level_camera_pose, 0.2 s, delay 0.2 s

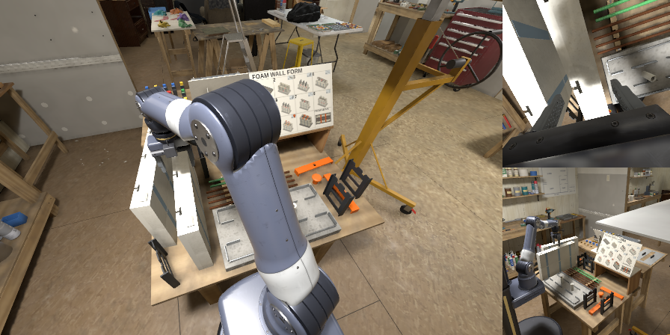R -241 476 455, 0 100 0, 95 0 30, 82. Base. Head -20 47. Camera 821, 0 73 68, 100 0 0
R440619364500600500595500530082 B500500500 E500500

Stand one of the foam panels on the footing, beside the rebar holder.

R440625364500600500595500531082
